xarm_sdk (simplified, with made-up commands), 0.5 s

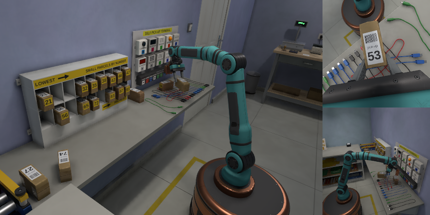R 551 -446 131, -31 34 -89, 74 67 0, 52. Base. Camera 386 1201 728, 15 -88 -46, -97 -21 9
arm.set_servo_cartesian([551.2, -446.3, 131.4, 179.9, -27.3, 132.4])
arm.set_gripper_position(400)
base.move(0.0, 0.0, 0.0)

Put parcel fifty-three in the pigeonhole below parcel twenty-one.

arm.set_servo_cartesian([566.2, -316.6, 148.6, 180.0, -26.8, 156.1])
arm.set_gripper_position(372)
base.move(-0.1, -0.1, 0.0)
